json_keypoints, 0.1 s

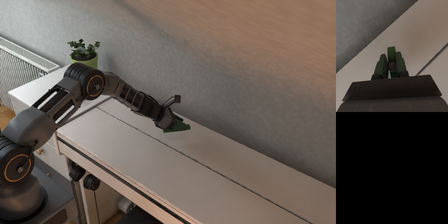R 732 -55 850, 64 -47 -61, -59 -81 0, 22. Camera -235 -812 1761, 63 53 -57, 64 -76 0
{"arm": {"points": [655.2, 0.7, 923.4, 744.2, -38.6, 850.3, 719.8, -72.3, 850.4]}}

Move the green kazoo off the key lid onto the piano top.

{"arm": {"points": [676.5, 27.1, 908.3, 766.7, -7.5, 835.2, 749.2, -36.7, 835.3]}}
